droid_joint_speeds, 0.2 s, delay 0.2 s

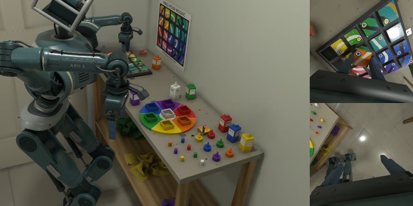R joints 1 130 6 102 131 -88 13, 361 -411 300, 0 0 -100, 0 -100 0, 110. L joints 102 126 -95 103 -96 96 -34, 154 627 90, 0 0 -100, -18 -98 0, 47. Torso joints 330. Base. Camera 566 -1245 923, -9 84 -53, 99 15 7

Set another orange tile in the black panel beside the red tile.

[0.00, 0.00, 0.00, 0.00, 0.00, 0.01, 0.00, 0.00, 0.09, -0.01, -0.06, -0.70, -0.12, -0.11, 0.67, 0.64, 0.003, 0.000, 0.000, 0.00]
